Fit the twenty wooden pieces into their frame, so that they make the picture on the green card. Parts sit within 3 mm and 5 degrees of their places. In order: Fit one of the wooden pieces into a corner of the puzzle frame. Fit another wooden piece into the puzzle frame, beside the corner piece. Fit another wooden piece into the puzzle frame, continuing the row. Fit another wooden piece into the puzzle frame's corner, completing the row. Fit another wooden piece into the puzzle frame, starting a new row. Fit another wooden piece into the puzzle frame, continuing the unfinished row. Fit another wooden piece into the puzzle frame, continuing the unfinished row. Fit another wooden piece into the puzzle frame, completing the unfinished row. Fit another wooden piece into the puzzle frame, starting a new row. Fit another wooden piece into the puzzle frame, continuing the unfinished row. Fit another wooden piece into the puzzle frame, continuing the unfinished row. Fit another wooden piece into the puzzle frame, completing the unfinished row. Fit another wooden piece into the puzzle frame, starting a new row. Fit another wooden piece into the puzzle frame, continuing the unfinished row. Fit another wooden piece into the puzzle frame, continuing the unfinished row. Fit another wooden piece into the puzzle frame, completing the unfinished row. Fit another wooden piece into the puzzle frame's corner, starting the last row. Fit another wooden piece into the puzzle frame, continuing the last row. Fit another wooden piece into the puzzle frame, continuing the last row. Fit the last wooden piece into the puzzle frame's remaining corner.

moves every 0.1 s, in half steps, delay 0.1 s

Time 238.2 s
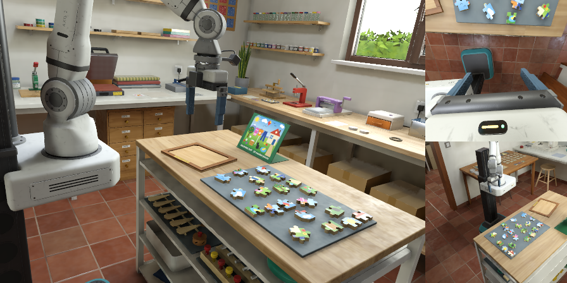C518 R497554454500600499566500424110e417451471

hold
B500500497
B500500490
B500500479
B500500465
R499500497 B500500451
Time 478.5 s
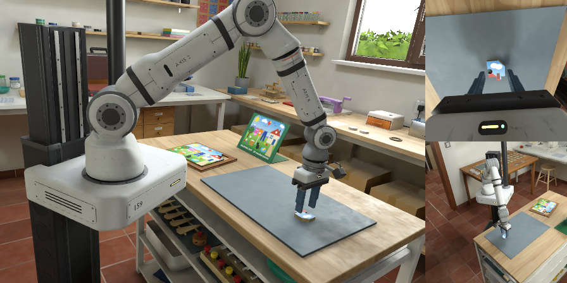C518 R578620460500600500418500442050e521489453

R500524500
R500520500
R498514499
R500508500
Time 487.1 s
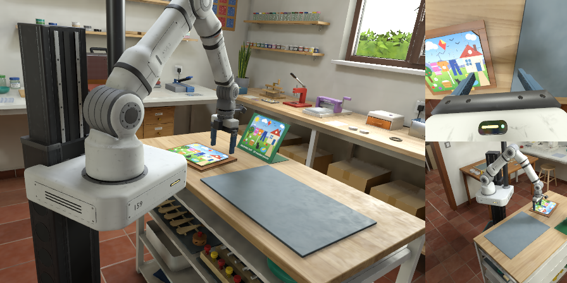C518 R517605542501600500564500423106e481475495

R481462360499516502500
R483474370497518501500
R485484387498516499500
R488492413498514499500
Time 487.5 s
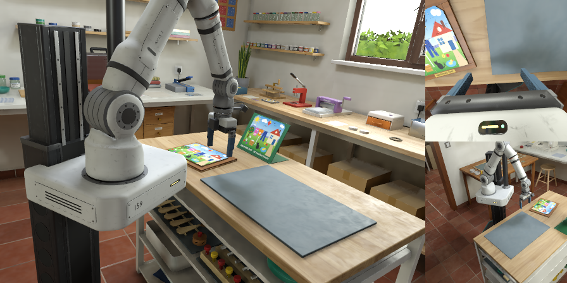C518 R513600519500600501556500417110e478465482

R492496440497510501500
R496500469497506501500
hold
R501500498500500500500
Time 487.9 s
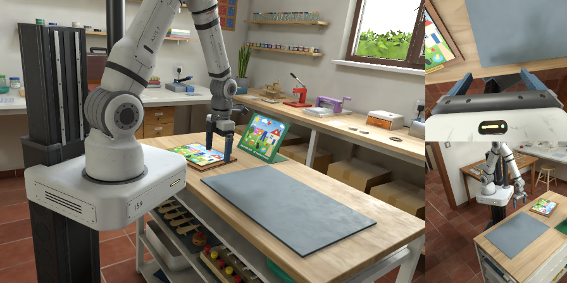C518 R511599508500600500551500414110e476462474

hold
R500500500
hold
hold
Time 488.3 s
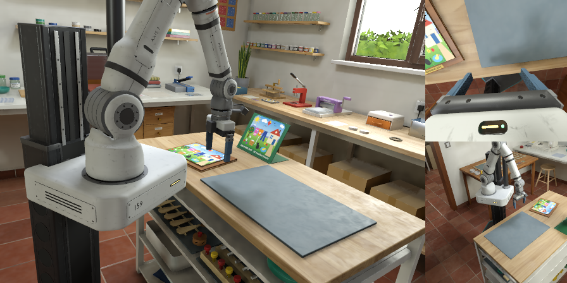C518 R511599508500600500551500414110e476462474

hold
hold
hold
hold
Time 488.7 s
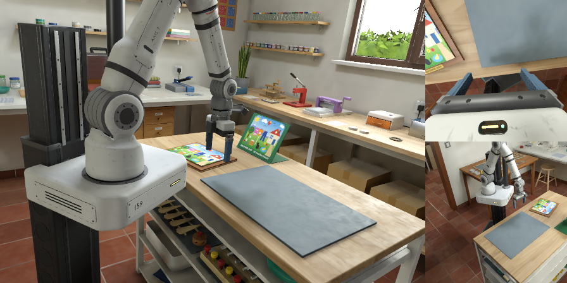C518 R511599508500600500551500414110e476462474

hold
hold
hold
hold
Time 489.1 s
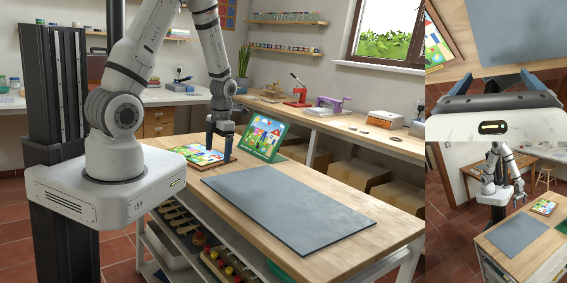C518 R511599508500600500551500414110e476462474

done
